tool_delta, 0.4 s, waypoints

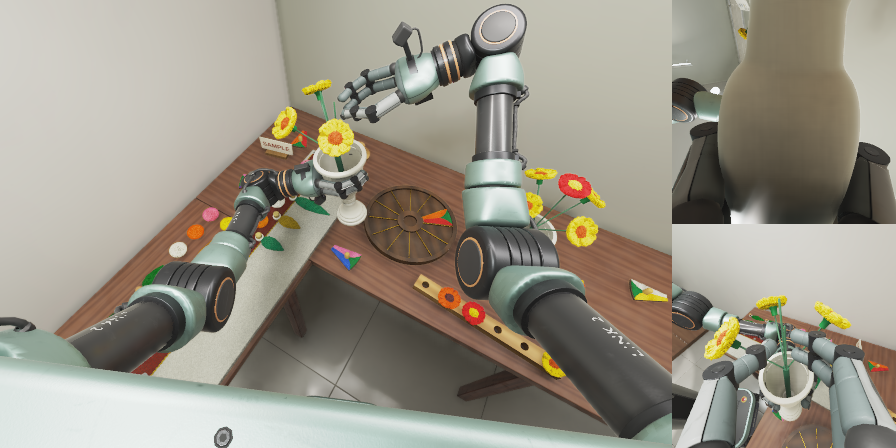R 23 351 469, -89 46 -1, 0 3 100, 14, tips 0 -16 145, 12 15 146, -12 15 146. L 51 495 463, 95 -31 0, 1 1 100, 42, tips 0 34 143, 12 -22 143, -12 -29 144. Base. Camera 823, 0 84 55, 100 0 0

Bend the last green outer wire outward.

R501501528500500499501t500500500i500500500m500500500 L500500500500500500485t500469491i500517495m500524494 B500500500
